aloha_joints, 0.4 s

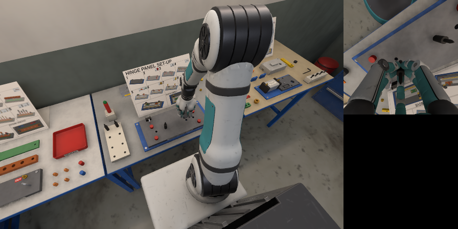R joints 17 18 130 1 32 -24, 437 -111 105, 0 1 -100, 99 12 0, 13, tips 0 -14 146, 13 -4 147, 8 12 146, -9 12 146, -14 -5 146. Torso joints 740. Base. Head -23 55. Camera 8 157 825, 52 -23 -82, -40 -92 0
[0.293, 0.316, 2.272, 0.016, 0.556, -0.422, 0.08, 0.000, -0.014, 0.146, 0.013, -0.004, 0.147, 0.008, 0.012, 0.146, -0.009, 0.012, 0.146, -0.014, -0.005, 0.146, 0.740, 0.000, 0.000, 0.000, -0.409, 0.968]

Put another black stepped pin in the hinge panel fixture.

[0.332, 0.343, 2.263, 0.001, 0.535, -0.448, 0.00, 0.000, -0.005, 0.142, 0.001, 0.000, 0.140, 0.001, 0.001, 0.140, -0.001, 0.002, 0.140, -0.003, -0.002, 0.140, 0.740, 0.000, 0.000, 0.001, -0.409, 0.967]
